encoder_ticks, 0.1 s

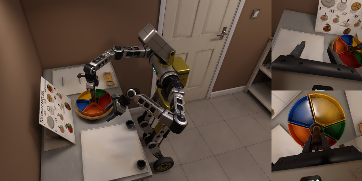R joints 101 -2 -95 43 -79 95 64, 554 2 162, 0 0 -100, -31 -95 0, 27. L joints 101 72 -83 122 -111 71 49, 495 283 238, 72 -5 -69, -8 -100 0, 76. Torso joints 417. Base. Camera 579 1116 1188, -21 -71 -68, -96 26 3
3195,2020,971,2542,1151,3125,2776,27,3196,2873,1106,3439,781,2859,2604,76,417,0,0,2048

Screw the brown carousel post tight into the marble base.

3200,2018,957,2543,1154,3120,3072,0,3196,2872,1106,3438,781,2859,2604,76,417,0,0,2048
